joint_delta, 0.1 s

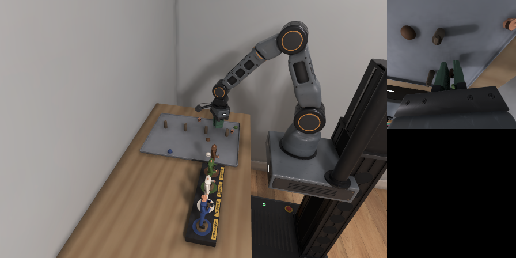R joints 11 19 124 0 37 -41, 423 -69 39, 0 0 -100, 51 -86 0, 12. Torso joints 475. Base. Camera 361 884 683, 15 -80 -58, -98 -21 3

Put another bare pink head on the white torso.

R479437492501570456488 B500500500
